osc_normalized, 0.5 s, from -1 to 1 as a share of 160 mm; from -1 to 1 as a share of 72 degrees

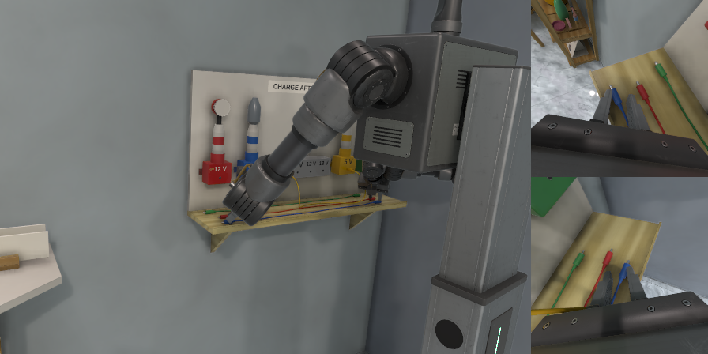R 491 -438 31, 31 -63 -71, -90 -43 0, 25. L 567 191 22, 45 48 -75, 73 -68 0, 26. Base. Camera -493 957 446, 75 -63 -22, -63 -77 6

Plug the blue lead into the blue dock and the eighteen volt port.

[-0.002, -0.053, -0.071, 0.000, 0.000, 0.000, 0.54, 0.012, 0.003, -0.045, -0.001, 0.003, 0.003, 0.52, 0.000, 0.000, 0.000]
